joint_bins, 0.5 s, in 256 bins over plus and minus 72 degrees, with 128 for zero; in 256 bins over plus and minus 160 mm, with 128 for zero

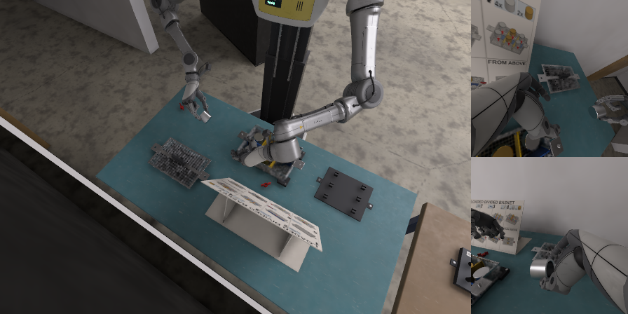R joints 11 61 -58 115 -26 -30 124, 519 -211 983, 24 56 -79, 97 -16 19, 25, tips 14 21 134, 16 75 135, 7 48 68, -11 47 60. L joints 41 30 -44 83 89 -58 42, 615 8 1000, -57 -69 -44, -81 38 45, 37, tips 13 -14 134, 17 -87 135, 7 -47 80, -11 -44 71. Torso joints 922. Base. Camera 1093 223 1843, -44 -22 -87, -39 92 -3

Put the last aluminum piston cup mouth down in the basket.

116 106 136 131 123 119 144 24 128 128 128 128 128 128 128 128 128 128 128 128 106 126 127 149 125 146 175 92 128 128 128 128 128 128 128 128 128 128 128 128 128 128 128 128
